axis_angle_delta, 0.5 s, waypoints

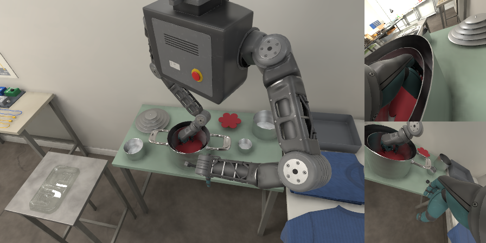R -128 -144 215, -15 -3 -99, 97 21 -15, 57, tips 15 11 124, 21 83 126, 4 83 125, -12 83 121. L 46 204 56, 7 12 -99, 87 -50 0, 27, tips 14 -16 124, 14 -72 125, 6 -45 63, -10 -43 56. Base. Camera -562 -513 1171, 45 54 -71, 68 -72 -11

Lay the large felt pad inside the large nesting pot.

right position: 0.0 0.0 0.0; rotation: 0.69 0.72 0.10 0.4; gripper: 5.7; thumb: 0.0 0.0 0.0; index: 0.0 0.0 0.0; middle: 0.0 -0.1 0.0; ring: 0.0 0.0 0.0
left position: 0.0 0.1 -2.2; rotation: 0.82 -0.57 -0.01 3.9; gripper: 2.6; thumb: 0.0 0.1 0.0; index: 0.0 -0.1 0.0; middle: 0.0 0.0 0.0; ring: 0.0 0.1 0.0
base: 0.0 0.0 0.0
